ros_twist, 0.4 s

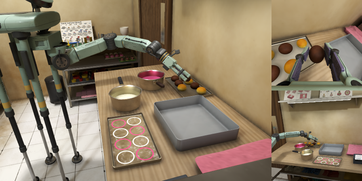R 1007 -187 128, 71 -40 -58, -28 -91 29, 47. Base. Camera 779 -1249 556, -5 90 -43, 100 3 -5

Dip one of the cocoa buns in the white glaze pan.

twist: {linear: {x: -0.196, y: -0.053, z: 0.058}, angular: {x: -1.08, y: 0.75, z: 1.08}}
gripper: {position: 0.046}
cmd_vel: {linear: {x: 0.000, y: 0.000}, angular: {z: 0.000}}
